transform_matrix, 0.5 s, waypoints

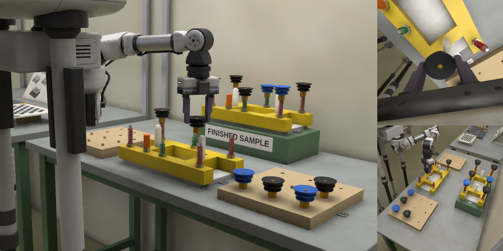R 591 -74 146, 0 0 -100, 92 -40 0, 55. Base. Camera -397 -976 407, 71 67 -21, 69 -72 2
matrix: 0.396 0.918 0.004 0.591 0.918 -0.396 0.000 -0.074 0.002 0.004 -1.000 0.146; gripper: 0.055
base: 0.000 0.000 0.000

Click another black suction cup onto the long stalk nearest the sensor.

matrix: 0.396 0.918 0.000 0.552 0.918 -0.396 0.002 0.123 0.002 -0.001 -1.000 0.149; gripper: 0.042
